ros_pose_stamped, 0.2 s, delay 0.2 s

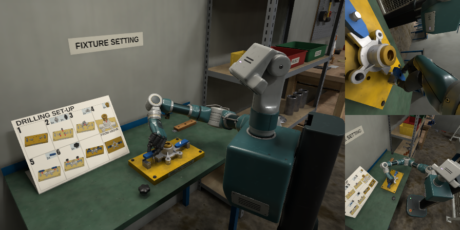R 497 -64 88, 16 55 -82, -96 27 -1, 9, tips 16 32 124, 15 67 125, 6 45 63, -10 43 56, -22 42 51. Base. Camera -58 656 678, 48 -77 -42, -85 -53 0
pose: {position: {x: 0.4973, y: -0.0639, z: 0.0884}, orientation: {x: -0.578, y: 0.758, z: 0.180, w: 0.244}}
gripper: {position: 0.0092}
thumb: {thumb_x: 0.0155, thumb_y: 0.0319, thumb_z: 0.1239}
index: {index_x: 0.0153, index_y: 0.0675, index_z: 0.1249}
middle: {middle_x: 0.0065, middle_y: 0.0447, middle_z: 0.0628}
ring: {ring_x: -0.0099, ring_y: 0.0425, ring_z: 0.0559}
little: {little_x: -0.0220, little_y: 0.0418, little_z: 0.0511}
base: {forward: 0.0000, left: 0.0000, turn_left: 0.000}

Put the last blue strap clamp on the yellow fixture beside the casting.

pose: {position: {x: 0.4973, y: -0.0643, z: 0.0701}, orientation: {x: -0.579, y: 0.757, z: 0.178, w: 0.246}}
gripper: {position: 0.0000}
thumb: {thumb_x: 0.0155, thumb_y: 0.0459, thumb_z: 0.1199}
index: {index_x: 0.0174, index_y: 0.0532, index_z: 0.1211}
middle: {middle_x: 0.0065, middle_y: 0.0447, middle_z: 0.0627}
ring: {ring_x: -0.0099, ring_y: 0.0435, ring_z: 0.0559}
little: {little_x: -0.0215, little_y: 0.0414, little_z: 0.0510}
base: {forward: 0.0000, left: -0.0001, turn_left: 0.000}
